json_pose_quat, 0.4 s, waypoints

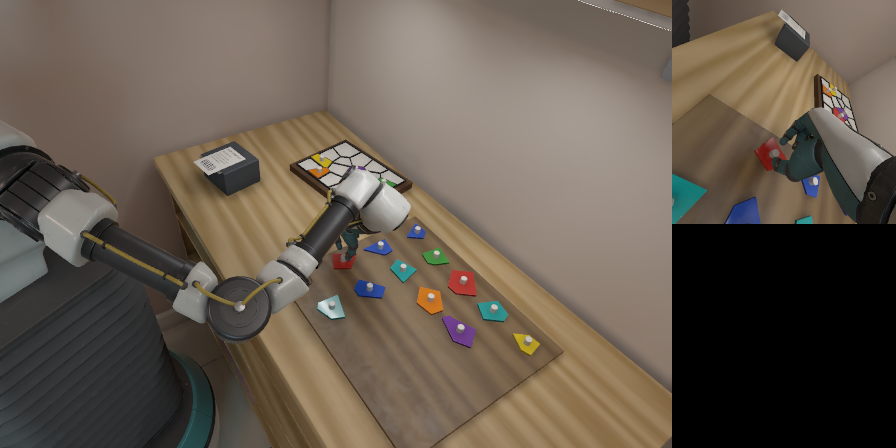R 452 -482 46, 0 0 -100, 45 90 0, 11, tips 15 28 125, 15 65 125, 6 44 74, -10 40 66, -22 39 59. Base. Camera -161 -820 772, 63 37 -68, 54 -84 4
{"arm": {"position": [0.452, -0.482, 0.046], "rotation": [0.000, -0.229, -0.973, 0.002], "gripper": 0.011, "thumb": [0.015, 0.028, 0.125], "index": [0.015, 0.065, 0.125], "middle": [0.006, 0.044, 0.074], "ring": [-0.010, 0.040, 0.066], "little": [-0.022, 0.039, 0.059]}, "base": [0.000, 0.000, 0.000]}

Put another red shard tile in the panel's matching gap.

{"arm": {"position": [0.451, -0.482, 0.029], "rotation": [0.001, -0.229, -0.973, 0.002], "gripper": 0.000, "thumb": [0.015, 0.037, 0.125], "index": [0.016, 0.057, 0.125], "little": [-0.021, 0.039, 0.059]}}
